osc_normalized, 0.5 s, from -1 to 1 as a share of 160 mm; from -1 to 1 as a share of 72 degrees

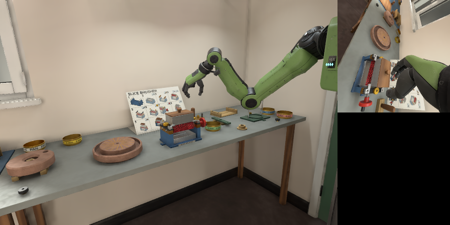R 541 -369 276, -10 -49 -87, 100 -6 -8, 44, tips 15 17 125, 24 76 125, 6 76 125, -10 40 66. Base. Camera 667 633 438, 1 -97 -25, -100 0 -5

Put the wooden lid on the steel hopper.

[-0.003, 0.007, 0.000, 0.002, 0.003, 0.002, 0.08, 0.000, 0.000, 0.000, 0.000, 0.000, 0.000, 0.000, 0.000, 0.000, 0.000, 0.000, 0.000, 0.000, 0.000, 0.000]
